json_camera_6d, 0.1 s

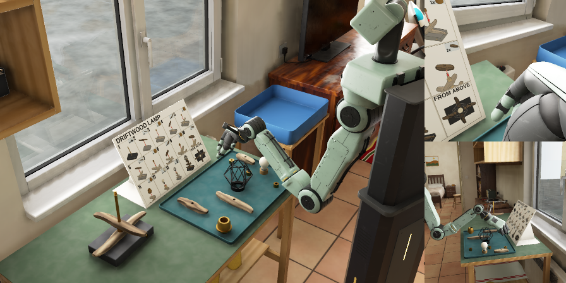R 31 41 2013, -51 73 46, 3 -52 85, 20, tips 20 29 148, 20 83 150, 8 53 90, -14 49 80. Base. Camera 1196, 0 -85 -53
{"arm": {"position": [0.031, 0.041, 2.013], "rotation": [-0.859, -0.448, -0.247, 0.028, -0.523, 0.852], "gripper": 0.020, "thumb": [0.020, 0.029, 0.148], "index": [0.020, 0.083, 0.150], "middle": [0.008, 0.053, 0.090], "ring": [-0.014, 0.049, 0.080]}, "base": [0.000, 0.000, 0.000]}

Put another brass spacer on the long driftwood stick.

{"arm": {"position": [0.077, 0.032, 2.040], "rotation": [-0.864, -0.429, -0.264, 0.002, -0.528, 0.849], "gripper": 0.020, "thumb": [0.019, 0.029, 0.148], "index": [0.020, 0.083, 0.150], "middle": [0.008, 0.053, 0.090], "ring": [-0.014, 0.049, 0.080]}, "base": [0.000, 0.000, 0.000]}
